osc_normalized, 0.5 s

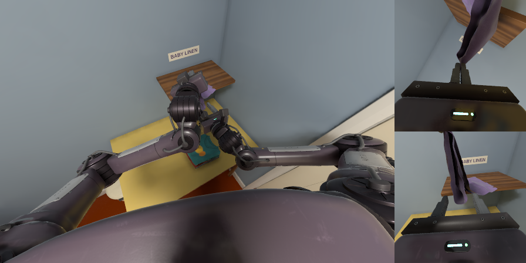R 523 -109 411, 95 29 -11, 29 -96 0, 59. L 560 -72 553, 96 -22 -18, 10 87 -49, 2. Base. Camera 125 -15 840, 54 -10 -83, -18 -98 0

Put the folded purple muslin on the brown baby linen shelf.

[0.095, 0.034, -0.007, 0.001, 0.021, 0.003, -0.08, 0.000, 0.000, 0.000, 0.000, 0.000, 0.000, 1.00, 0.000, 0.000, 0.000]
